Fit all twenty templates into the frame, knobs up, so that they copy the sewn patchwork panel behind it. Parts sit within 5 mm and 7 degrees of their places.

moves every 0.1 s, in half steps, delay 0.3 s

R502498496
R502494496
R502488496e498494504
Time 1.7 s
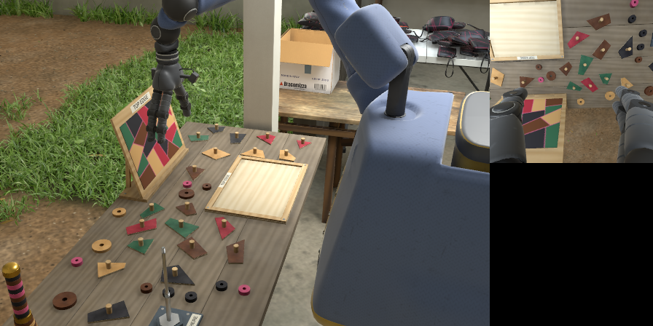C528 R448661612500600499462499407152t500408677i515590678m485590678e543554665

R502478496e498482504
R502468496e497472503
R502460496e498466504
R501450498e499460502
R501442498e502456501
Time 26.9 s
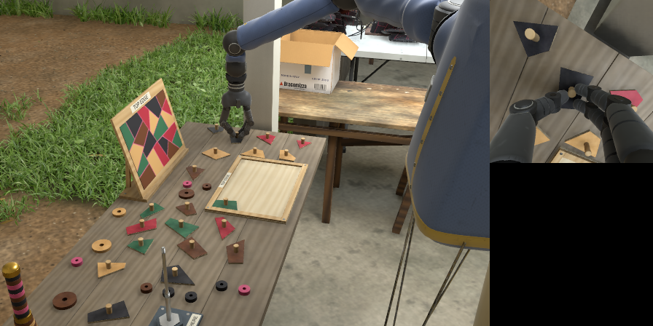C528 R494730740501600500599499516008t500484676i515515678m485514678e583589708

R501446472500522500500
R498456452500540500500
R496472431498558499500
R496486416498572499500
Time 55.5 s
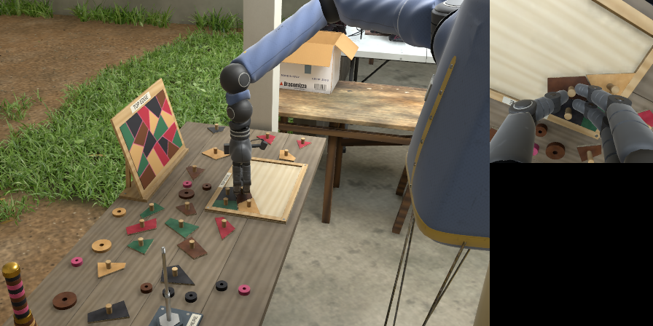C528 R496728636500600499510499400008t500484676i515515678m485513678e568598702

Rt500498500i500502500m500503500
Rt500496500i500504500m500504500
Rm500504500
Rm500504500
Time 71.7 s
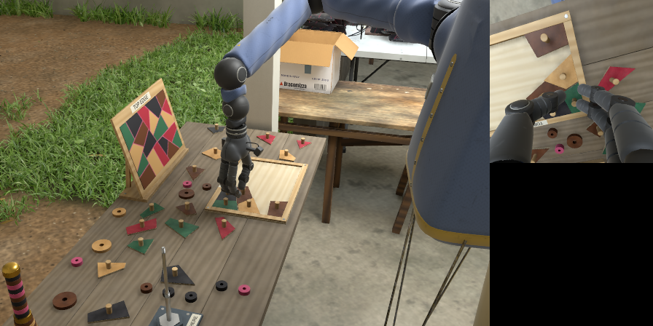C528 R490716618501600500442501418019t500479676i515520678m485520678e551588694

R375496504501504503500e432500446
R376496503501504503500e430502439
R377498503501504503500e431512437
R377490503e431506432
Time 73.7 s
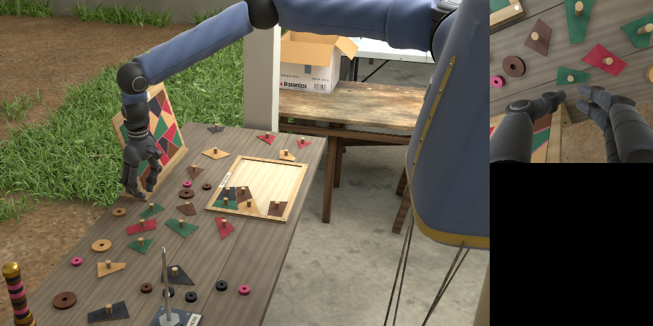C528 R424721619500600500436500423019t500479676i515520678m485520678e514592660

R503512497t500505500i500495500m500496500
R502502496i500496500m500496500
Ri500498500m500499500
Ri500499499
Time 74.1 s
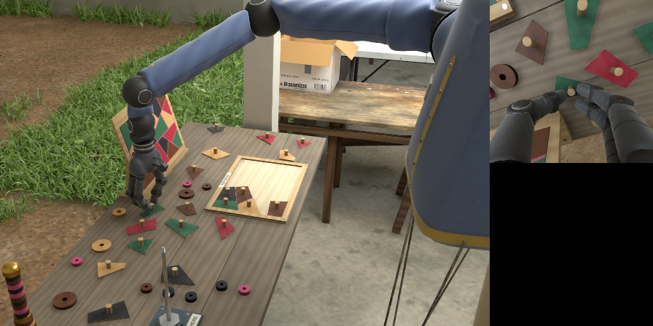C528 R427729617501600500436500423013t500482676i515517678m485518678e515597660

Rt500502499i500497499m500499500
hold
hold
R503486499e497492497
R503474499
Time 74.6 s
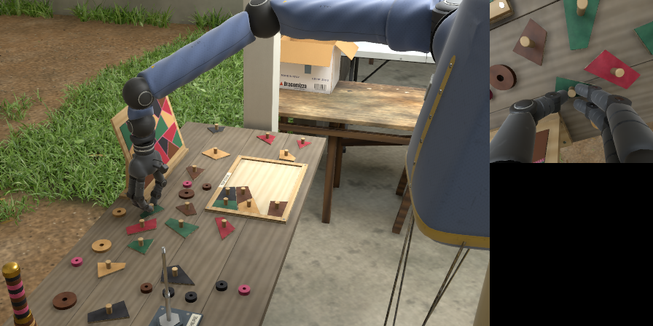C528 R427730617500600500436500423009t500484677i515515678m485515678e515597660

R503460499
R510452498500498500500
R526450500500494500500
R548456498500490500500
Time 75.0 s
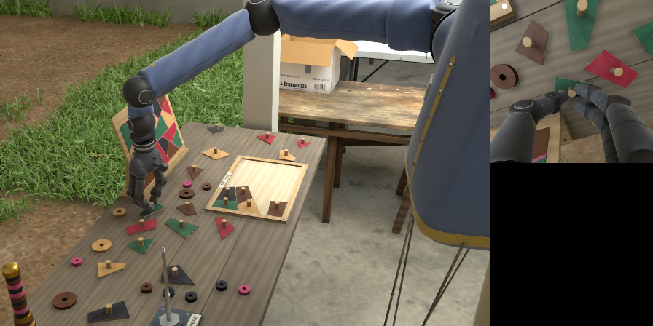C528 R427728617500600500436500423008t500484676i515515678m485514678e515595660

R578472500501484498500e540478545
R604486500501478498500
R623494501501472498500
R632500500499470497500
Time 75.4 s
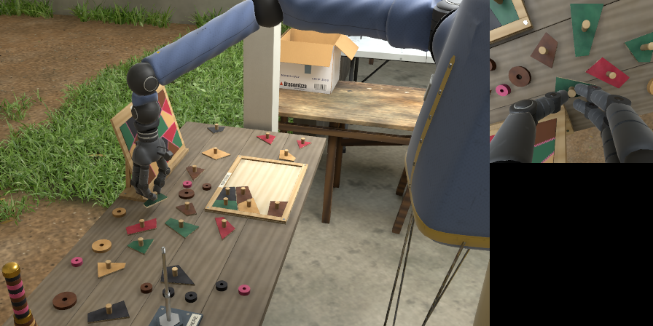C528 R432719617500600500439500420008t500484676i515515678m485514678e519590666

R634498501499470497500
R634500501499470497500
R634500501499470497500
R634500499499470497500
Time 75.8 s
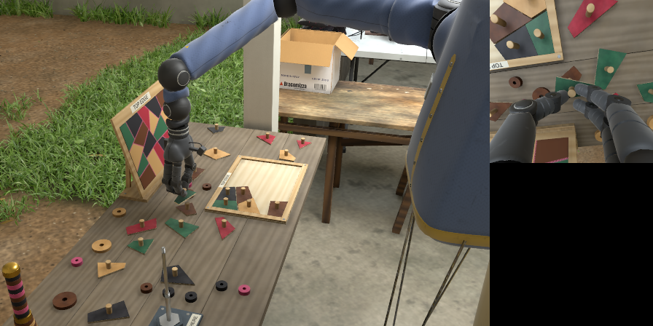C528 R455717618500600501455500411008t500484676i515515678m485514678e532587679

R634500499499470497500e570486546
R630500500499470497500e566482540
R613502499501474498500
R593508500501478498500
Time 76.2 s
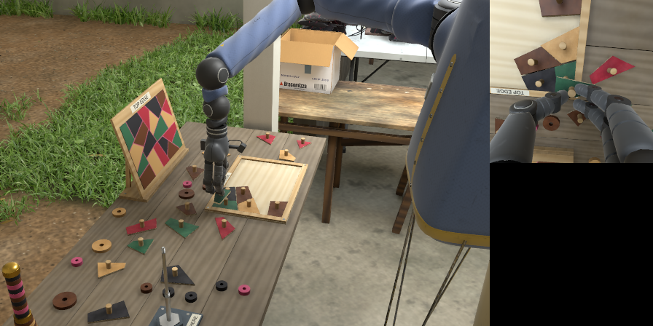C528 R483717618499600500476500403008t500484676i515515678m485514678e548588692

R563518500499486497500
R537530500499492497500
R515530500
R505522498
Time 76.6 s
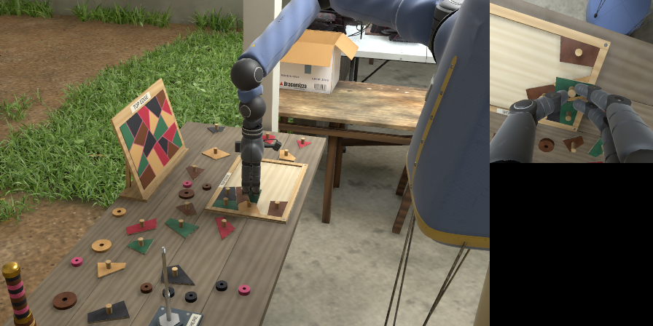C528 R506718619499600501495501400008t500484676i515515678m485514678e560586699

R502510496
hold
hold
R503498497497502507500
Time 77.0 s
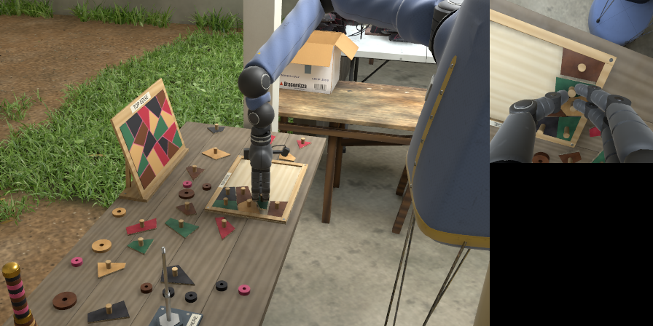C528 R511724619500600500498500400008t500484676i515515678m485514678e562590700

R503498497494502515500
R505500498493502517500e557506526
R505500498494502515500
R503504497496500509500
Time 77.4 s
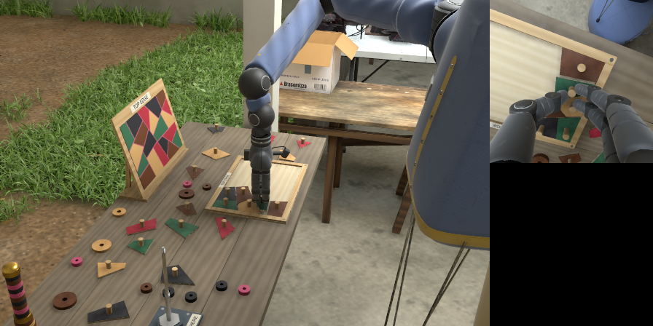C528 R511724619499600499498499400008t500484676i515515678m485514678e564591700

R503506499
R504504502
R507502503
R507500503502500496500
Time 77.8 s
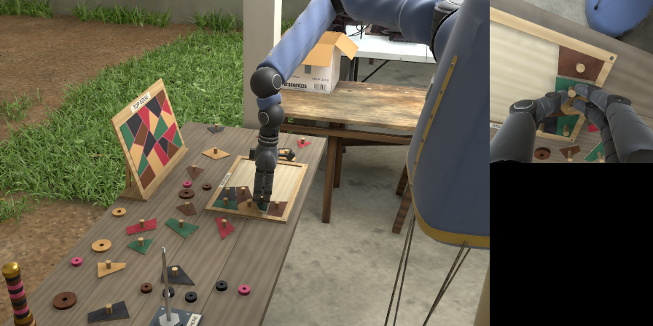C528 R512725619489599496497495400008t500484676i515515678m485514678e572592704

R503500499504500491500
R495502496505500487500
R494502493505500487500
R495502491506500490500
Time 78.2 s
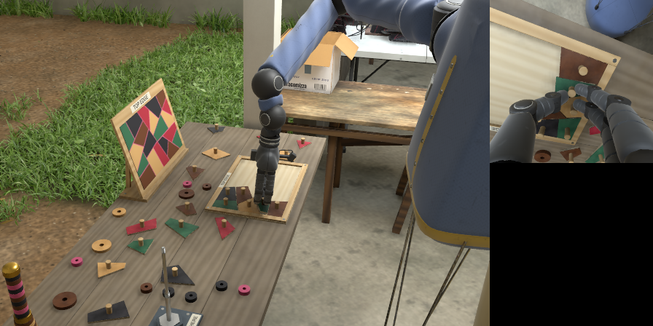C528 R513726620490599496497495400008t500484676i515515678m485514678e573592704

R496500488506500492500
R501498487
R502498490
hold
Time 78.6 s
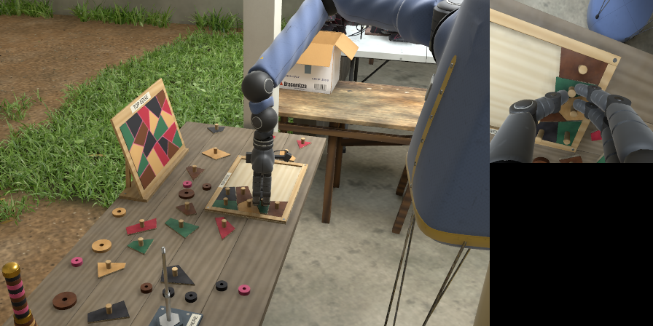C528 R511727619498600499497499400008t500484676i515515678m485514678e564592701

R502500496t500501500i500498499
Rt500501500i500499500
R501500498t500499500i500501500m500501500
Rt500498500i500503500m500503500
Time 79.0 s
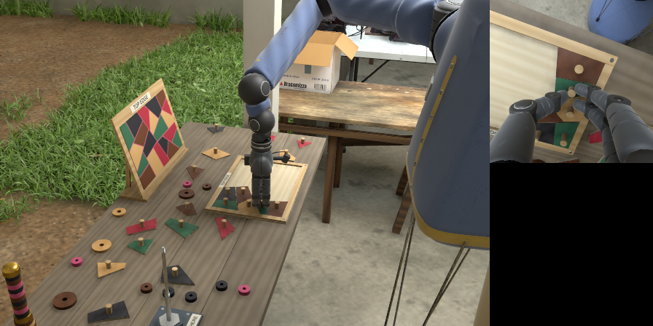C528 R511728618500600500497500400008t500484676i515515678m485514678e561592699

Rt500497500i500504500m500504500
Rt500496500i500504500m500504500
Ri500504500m500503500
Ri500502500m500502500
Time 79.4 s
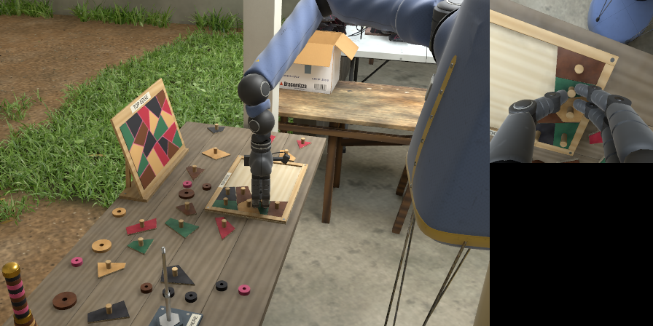C528 R511728618500600500497500400010t500483677i515516678m485515678e560592699

hold
hold
R502498496
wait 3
R501488498
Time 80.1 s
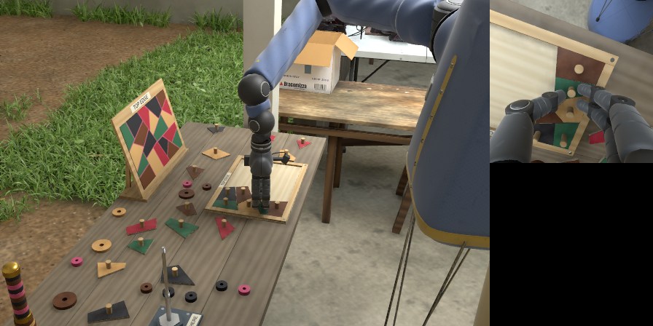C528 R511728618500600500497500400019t500479677i515520678m485519678e560592699

R503476499
R502460501e512478507
R499454502e510472506
R489456517500496500500
R479464539500492500500
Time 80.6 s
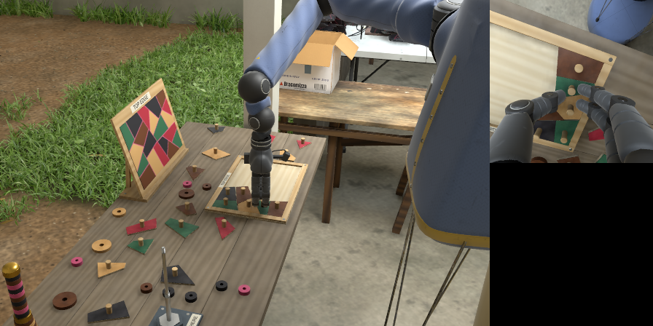C528 R511725618500600500497500400019t500479677i515520678m485519678e561591699

R465476570500488500500
R453490593500484500500
R444496609500480500500e535490515
R440496614500478500500e528488511
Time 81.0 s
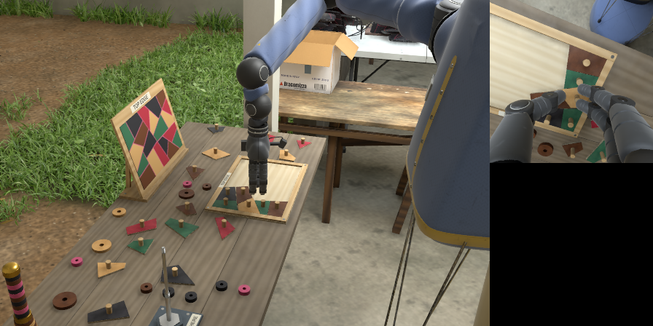C528 R508717624500600500501500400019t500479677i515520678m485519678e565586701

R439496616502478501500e520490508
R438496617502478501500e511494505
R438494617502478501500
R438494617501478503500
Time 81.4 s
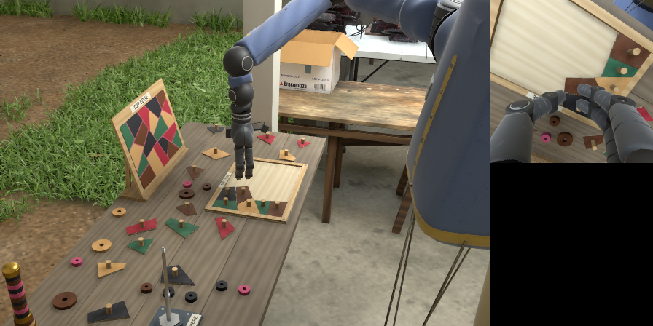C528 R496717647501600499516499401019t500479677i515520678m485519678e572583704

R438496617503478503500
R438496617504478502500e472496489
R439494616502478501500e463494485
R441494610502480501500e459500483
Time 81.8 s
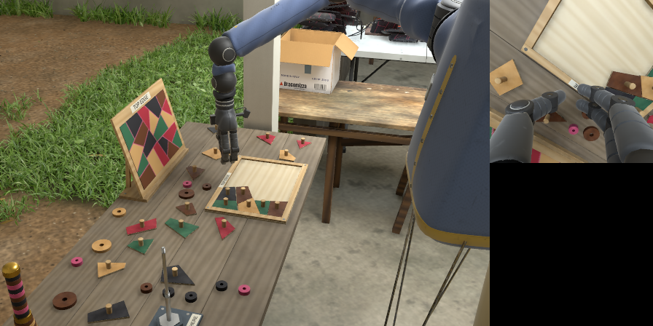C528 R483717672500600499531499405019t500479677i515520678m485519678e574582705

R453494593504482502500e460504481
R462494571504486502500
R477496545503490503500
R487496521
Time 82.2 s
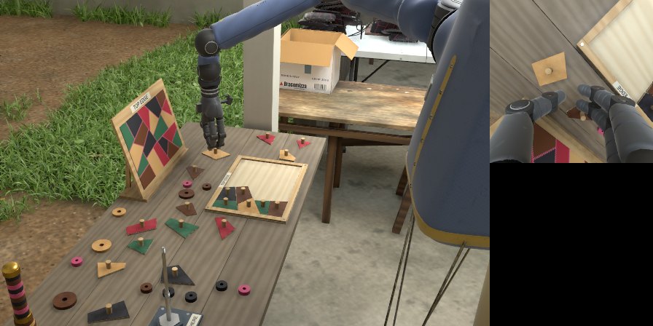C528 R470717696501600499545499411019t500479677i515520678m485519678e568581702

hold
hold
hold
hold
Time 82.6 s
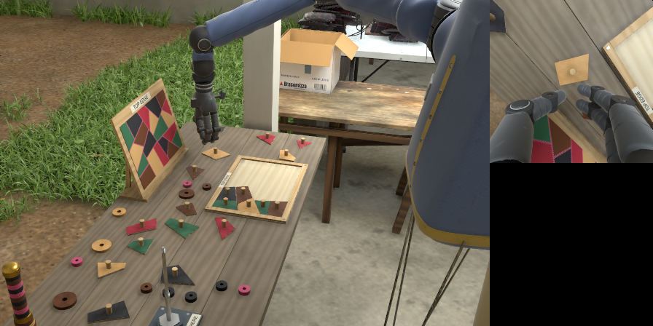C528 R465717705500600500551500414019t500479677i515520678m485519678e564581700

R512506503
R522518509
R531534513500498500500
R531542513
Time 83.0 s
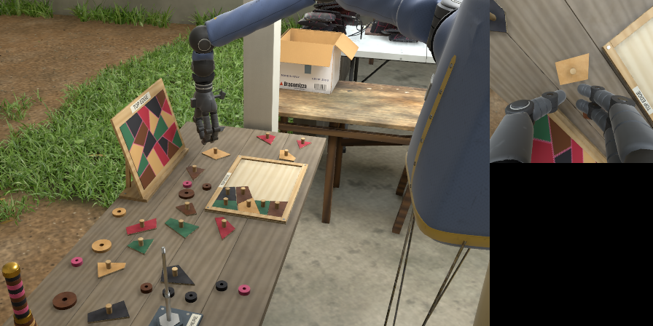C528 R465717705500600500551500414019t500479677i515520678m485519678e564581700

R524540510
R515534506t500504500i500495500m500497500
R506522500t500505500m500496500
R503510497t500505500i500494500m500496500
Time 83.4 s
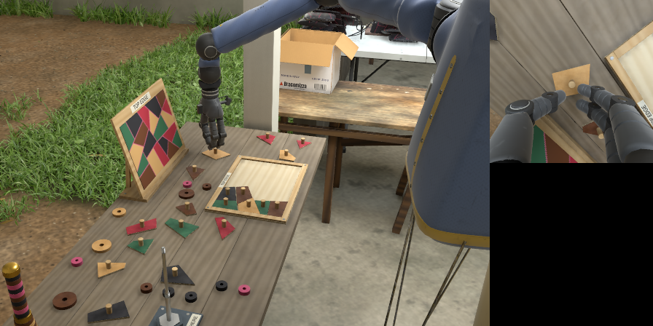C528 R471725708500600500551500414019t500479677i515520678m485519678e567584702

R503502497t500501500i500499500m500499500
Rt500502499i500498499m500499500
Ri500498499m500499500
hold
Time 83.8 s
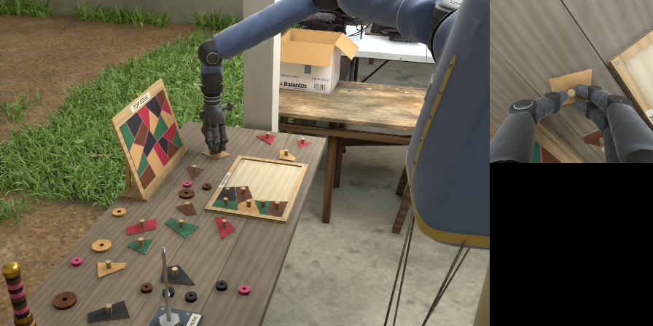C528 R472730709500600500551500414010t500483677i515515678m485516678e567587702

hold
R502486496
R502474496
R503460497
R505454493
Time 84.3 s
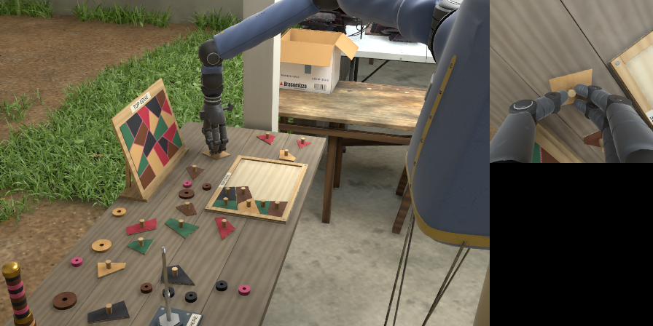C528 R472730709500600500551500414009t500484676i515515678m485515678e567587702

R512452481500496500500
R523458464501490498500e513478505
R540470441501486498500e524480510
R553482420500482500500e532490511
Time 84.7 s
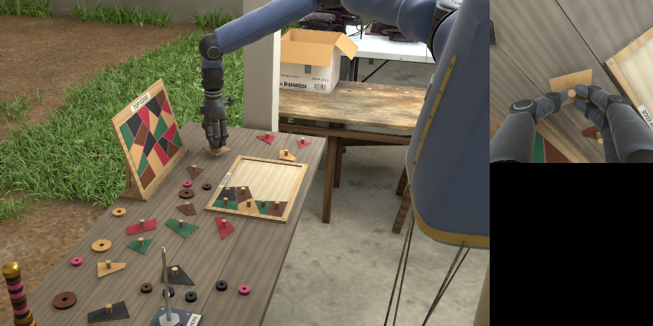C528 R473723709499600500551501414009t500484676i515515678m485515678e569585703

R566494404498476499500e538496513
R571498397499474497500
R573500392499474497500
R571496391498474499500
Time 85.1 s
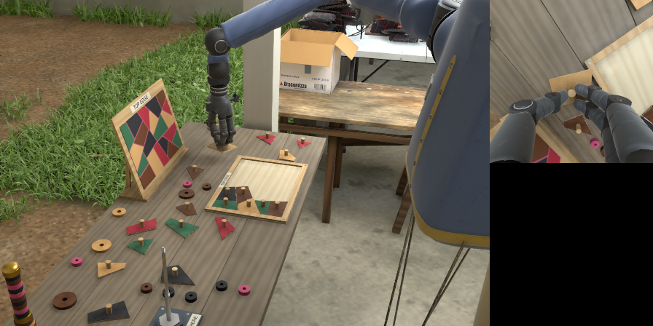C528 R480717697499600501559501419009t500484676i515515678m485515678e576580706

R573498392498474499500
R573500392498474499500e512502503
R571500391499474497500
R569498390499474497500
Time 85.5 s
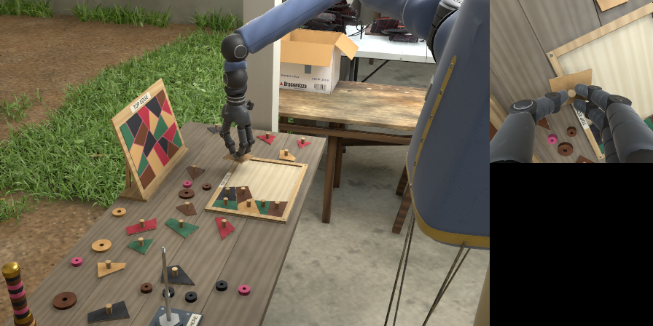C528 R494717676499600501573501432009t500484676i515515678m485515678e584580709

R572500394498474499500
R568498398498476499500
R561502410498478499500
R548508425499482497500
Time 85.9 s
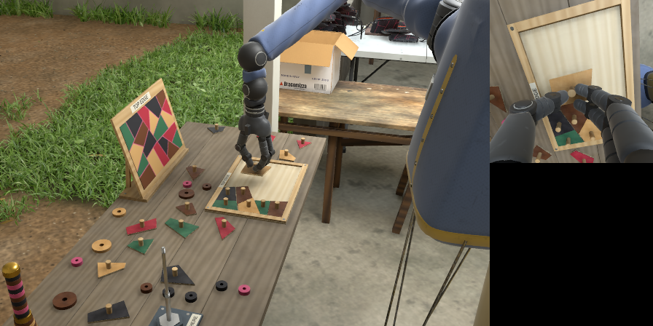C528 R509717654500600501585501447009t500484676i515515678m485515678e585580709

R533520451499488497500e490530498
R518528473498494499500
R509528489
R504520495
